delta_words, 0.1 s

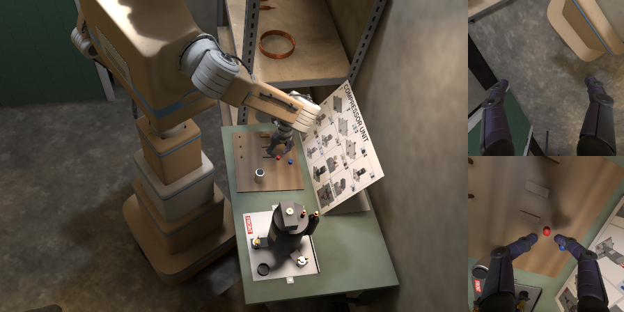R 228 1330 884, 0 100 0, 92 0 38, 27, tips 0 -22 146, 0 21 146. L -376 1454 1227, 2 100 9, -13 9 -99, 126, tips 0 74 146, 0 -73 147. Base. Camera 2181, 3 84 55, 100 -4 0

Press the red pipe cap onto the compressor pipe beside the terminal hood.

R up 1t500500500i500501500 L right 0 tipaway 0t500501500i500500500
